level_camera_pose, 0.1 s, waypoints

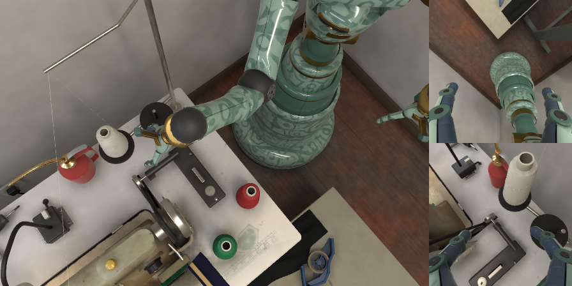R -142 779 220, -57 82 -1, -2 -1 100, 61, tips 0 -36 96, 0 36 97. L 424 785 278, 0 100 0, -99 0 12, 83, tips 0 50 96, 0 -49 97. Camera 1004, 0 96 28, 100 0 0
R464695305443582499498499600061t500500500i500500500 L606696319500600500401500512083t500500500i500500500

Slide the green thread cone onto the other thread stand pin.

R478696298447584487475500597061
